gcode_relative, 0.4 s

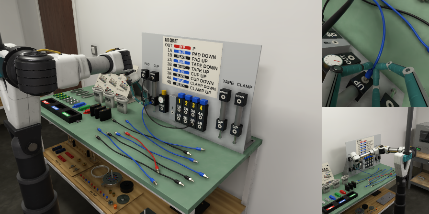R 696 60 128, 25 -41 -88, -2 90 -43, 3, tips 0 -12 201, 5 3 201, -4 4 201. Base. Camera -223 -933 668, 67 63 -38, 69 -72 1

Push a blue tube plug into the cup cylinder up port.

G91 G1 X8.7 Y0.2 Z0.2 A0.0 B0.0 C0.0 S78.8
M100 (thumb) 0.0 32.5 -19.7
M100 (index) -38.8 -22.1 -30.7
M100 (middle) 38.6 -21.4 -31.3
